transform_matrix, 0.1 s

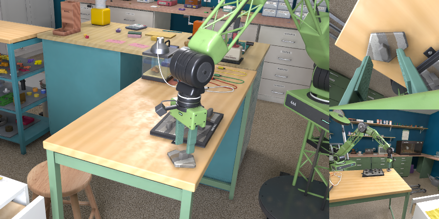R 905 292 47, 0 0 -100, 18 -98 0, 46. Base. Camera 1306 1069 554, -36 -84 -41, -93 37 6
matrix: 0.984 0.176 -0.003 0.905 0.176 -0.984 -0.004 0.292 -0.003 0.003 -1.000 0.047; gripper: 0.046
base: 0.000 0.000 0.000

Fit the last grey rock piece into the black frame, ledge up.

matrix: 0.985 0.172 -0.005 0.906 0.172 -0.985 0.000 0.291 -0.005 -0.001 -1.000 0.043
